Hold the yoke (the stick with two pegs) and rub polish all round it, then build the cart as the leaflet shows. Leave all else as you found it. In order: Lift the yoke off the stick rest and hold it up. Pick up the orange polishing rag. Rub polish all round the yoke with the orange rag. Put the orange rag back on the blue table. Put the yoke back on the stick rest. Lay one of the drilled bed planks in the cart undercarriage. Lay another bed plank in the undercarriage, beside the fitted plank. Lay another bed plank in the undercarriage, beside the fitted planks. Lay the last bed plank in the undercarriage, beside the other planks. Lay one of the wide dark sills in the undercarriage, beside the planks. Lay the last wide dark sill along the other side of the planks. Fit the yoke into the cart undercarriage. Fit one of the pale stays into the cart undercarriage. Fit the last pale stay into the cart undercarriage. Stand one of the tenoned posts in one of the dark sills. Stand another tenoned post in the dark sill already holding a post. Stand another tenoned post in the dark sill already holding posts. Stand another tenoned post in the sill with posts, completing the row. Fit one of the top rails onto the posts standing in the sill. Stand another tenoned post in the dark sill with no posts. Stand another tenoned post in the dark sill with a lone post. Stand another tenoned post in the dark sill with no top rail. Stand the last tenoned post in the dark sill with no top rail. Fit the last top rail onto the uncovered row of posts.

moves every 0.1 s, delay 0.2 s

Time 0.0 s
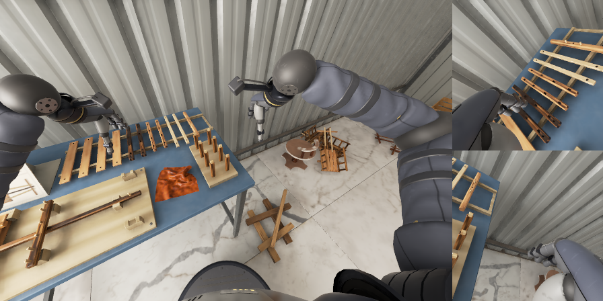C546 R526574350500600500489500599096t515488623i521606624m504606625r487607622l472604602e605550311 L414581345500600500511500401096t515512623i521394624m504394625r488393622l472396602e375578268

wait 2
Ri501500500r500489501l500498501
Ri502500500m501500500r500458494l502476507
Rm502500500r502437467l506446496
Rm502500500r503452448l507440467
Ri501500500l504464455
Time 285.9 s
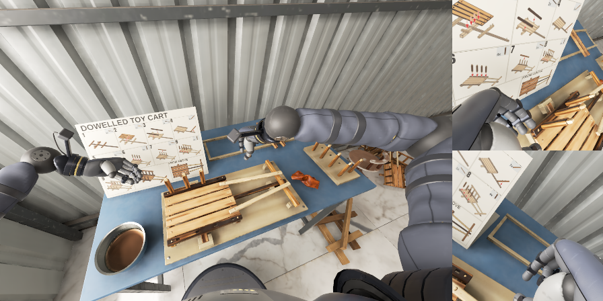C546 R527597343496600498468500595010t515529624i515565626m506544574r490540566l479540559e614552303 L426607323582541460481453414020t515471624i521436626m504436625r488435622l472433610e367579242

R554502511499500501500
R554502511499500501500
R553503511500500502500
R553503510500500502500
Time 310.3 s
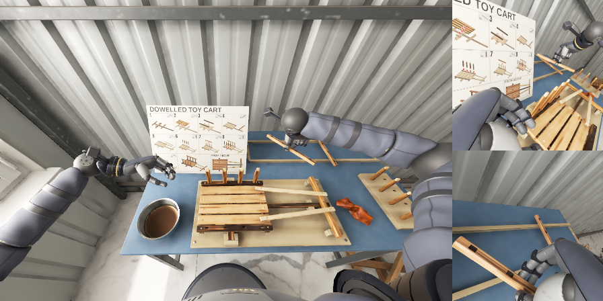C546 R564611361500600500569500572011t515534624i524560625m506560625r490542556l478542551e616562301 L453608322576546454448500414020t515471624i521436626m504436625r488435622l472433610e377597249

R457487478499481500500e490495511
R457488478499481500500e486495513
R457488478500482500500e485496514
R456489477500482501500e482497515
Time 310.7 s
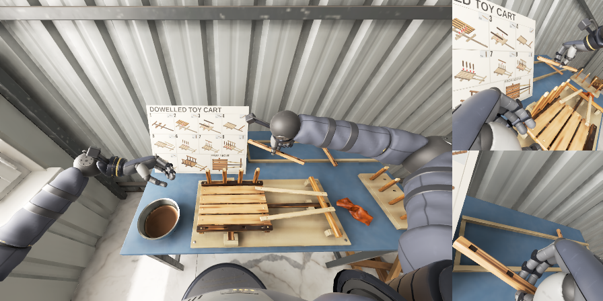C546 R545605351500600500546500589011t515534624i524560625m506560625r490542556l478542551e611560306 L453608322576546454448500414020t515471624i521436626m504436625r488435622l472433610e377597249

R454490477499481501500e477497517
R454491476499481500500e474498518
R454494476500483500500e470497519
R456497477500484501500
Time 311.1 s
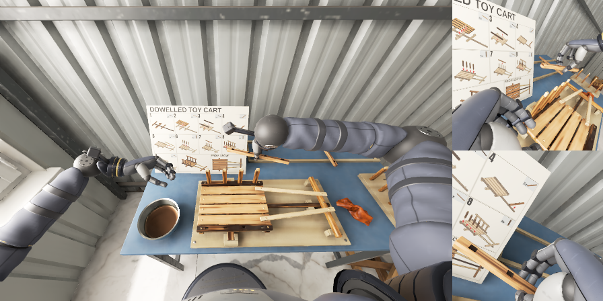C546 R523601340500600500516500599011t515534624i524560625m506560625r490542556l478542551e601559313 L453608322576546454448500414020t515471624i521436626m504436625r488435622l472433610e377597249

R464503482500487500500
R475508487500491500500
R488507493
R497502498
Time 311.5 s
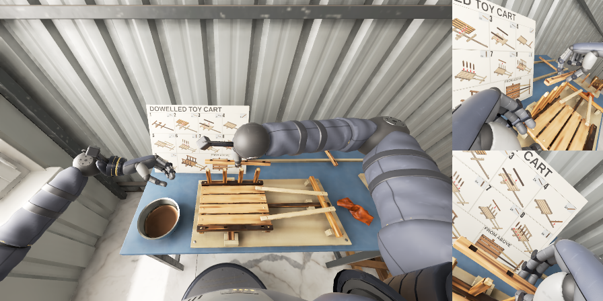C546 R509602333501600500500500600011t515534624i524560625m506560625r490542556l478542551e589559319 L453607322576546454448500414020t515471624i521436626m504436625r488435622l472433610e377596249

R500500500500499501500
hold
hold
R500502499
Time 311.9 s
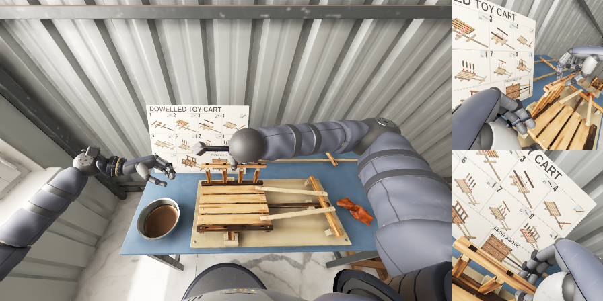C546 R508602333500600500499500600011t515534624i524560625m506560625r490542556l478542551e589560319 L453607322576546454448500414020t515471624i521436626m504436625r488435622l472433610e377596249

R499504499501499499500
R499507500
R500508500
hold
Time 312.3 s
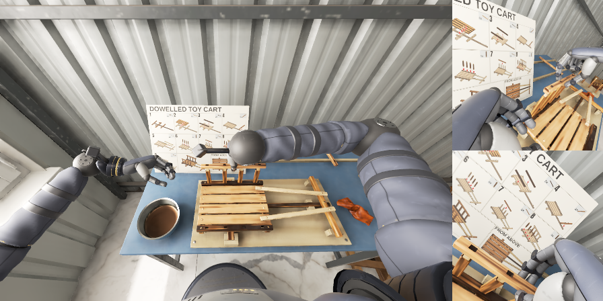C546 R508604332501600501498499600011t515534624i524560625m506560625r490542556l478542551e588561319 L453607322576546454448500414020t515471624i521436626m504436625r488435622l472433610e377596249

hold
R500500500
hold
R500501500
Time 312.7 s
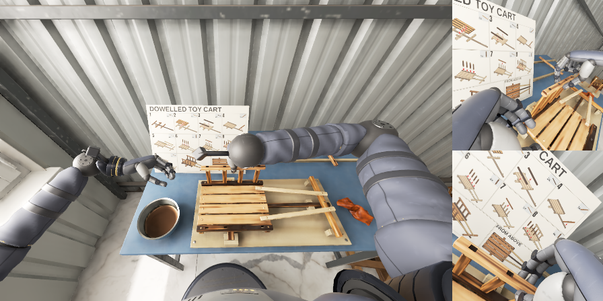C546 R508605332501600501498499600011t515534624i524560625m506560625r490542556l478542551e589561319 L453607322576546454448500414020t515471624i521436626m504436625r488435622l472433610e377596249

R500504500
R500507500
hold
Rt500507498i499496499m500496498
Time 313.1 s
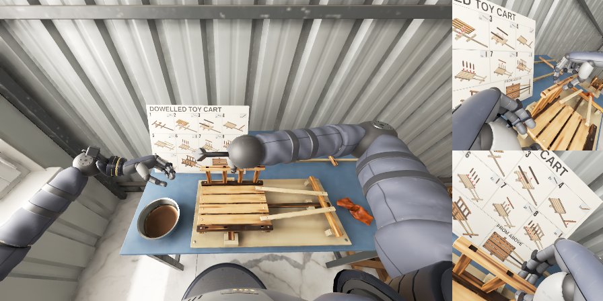C546 R508607332500600501498499600011t515534624i524560625m506560625r490542556l478542551e589563319 L453607322576546454448500414020t515471624i521436626m504436625r488435622l472433610e377596249

R500500499t500502500i500499500m500499500
Rt500499500i500501500m500501500
Rt500498500i500502500m500502500
Rt500497500i500503500m500504500
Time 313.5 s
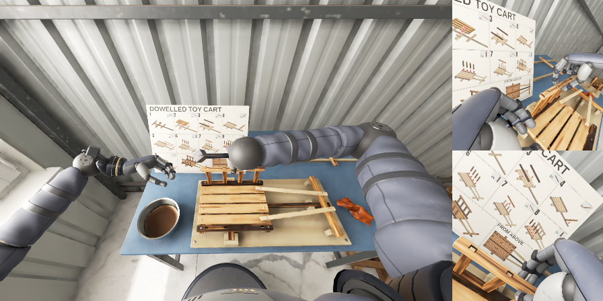C546 R508607332500600501498499600014t515533624i524561625m506561625r490542556l478542551e589563319 L453607322576546454448500414020t515471624i521436626m504436625r488435622l472433610e377596249

Rt500497500i500504500m500504500
Rt500497500r500499502l500499502
Rt500497500i500502500m500502500r500499504
R500499500i500501500r500497505l501498505
